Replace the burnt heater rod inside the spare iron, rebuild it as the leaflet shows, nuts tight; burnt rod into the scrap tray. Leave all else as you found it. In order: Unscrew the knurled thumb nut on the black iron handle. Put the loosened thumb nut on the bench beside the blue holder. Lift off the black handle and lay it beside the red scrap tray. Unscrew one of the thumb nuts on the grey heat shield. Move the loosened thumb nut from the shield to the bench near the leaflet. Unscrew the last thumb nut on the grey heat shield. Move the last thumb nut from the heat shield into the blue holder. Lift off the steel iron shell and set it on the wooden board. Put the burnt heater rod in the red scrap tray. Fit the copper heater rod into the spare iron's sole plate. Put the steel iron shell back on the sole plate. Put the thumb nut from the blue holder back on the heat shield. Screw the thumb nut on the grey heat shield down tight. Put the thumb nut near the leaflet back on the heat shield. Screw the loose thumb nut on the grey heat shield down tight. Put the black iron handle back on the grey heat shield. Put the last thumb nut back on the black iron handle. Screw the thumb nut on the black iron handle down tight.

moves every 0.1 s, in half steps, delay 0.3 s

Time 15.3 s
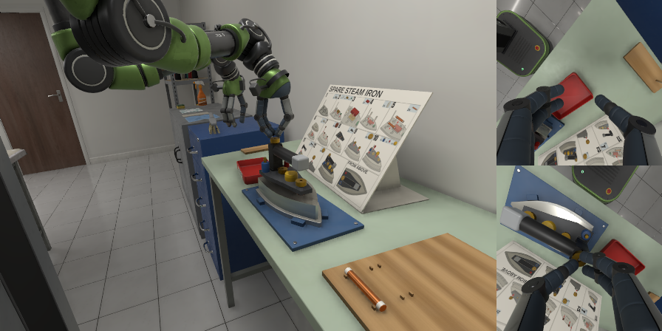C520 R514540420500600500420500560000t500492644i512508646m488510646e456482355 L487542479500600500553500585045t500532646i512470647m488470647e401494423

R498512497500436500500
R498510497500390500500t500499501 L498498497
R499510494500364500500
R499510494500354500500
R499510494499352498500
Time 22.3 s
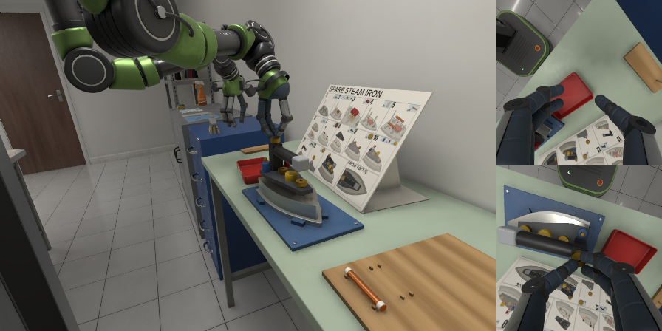C520 R514540420501600500430500572002t500490645i512509646m488509647e458480359 L486542479500600500553500585045t500532646i512470647m488470647e401494422

R498510497500352500500
R498510497500354500500
R498510497502358499500t500498501
R500502496502392496500
R500494496503440498500
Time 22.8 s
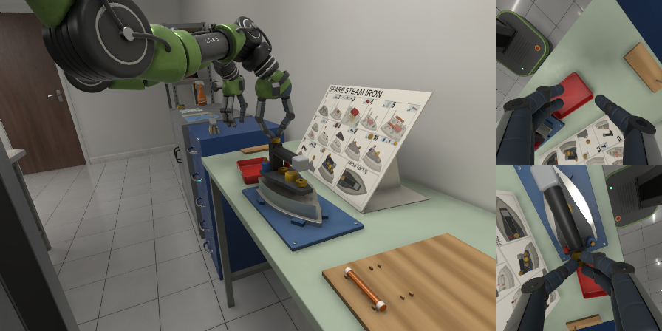C520 R514540420499600499402499482002t500490645i512510646m488510647e451487345 L486542479500600500553500585045t500532646i512470647m488470647e402494423

R501492497502510499500
R499492498500574500500t500498501
R499494498500618500500
R497496499501638497500t500501500
R501494502500644496500
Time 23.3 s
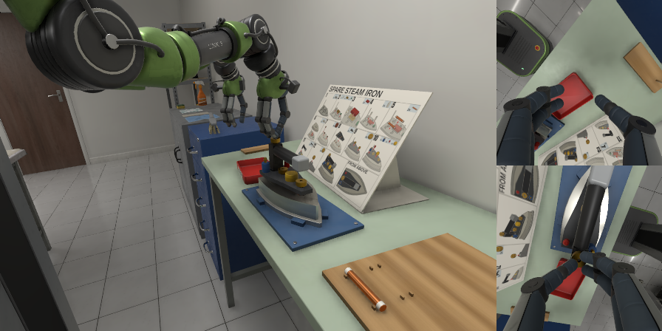C520 R514540419499600500420499439004t500489646i512510647m488510647e450490339 L487542479500600500553500585045t500532646i512470647m488470647e402494423

R501496502500646496500
R503496501499646498500
R502498499499642498500
R501502497499608498500
R498512497
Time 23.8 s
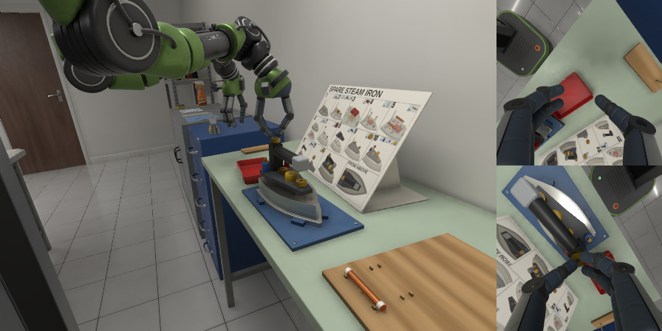C520 R514540420499600501405499532003t500489646i512510647m488510647e452486349 L486542479500600500553500585045t500532646i512470647m488470647e401494422

R498514497498488501500
R496512498498424501500
R496510498498380501500t500499500
R496510498500360500500
R498510497500354500500
